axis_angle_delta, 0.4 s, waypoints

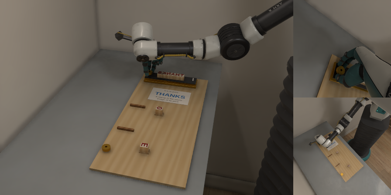R 448 -534 46, 0 0 -100, -62 -79 0, 23, tips 15 27 125, 23 64 125, 6 65 125, -10 42 56, -22 42 51. Base. Camera 774 592 654, -23 -82 -53, -96 26 1

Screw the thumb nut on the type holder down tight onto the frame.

position: -0.1 0.0 0.0; rotation: 0.00 0.00 1.00 43.7; gripper: 2.7; thumb: 0.0 -0.1 0.0; index: 0.0 0.2 0.0; middle: 0.0 0.3 0.0; ring: 0.0 -0.1 0.4; little: 0.0 -0.1 0.3
base: 0.0 0.0 0.0
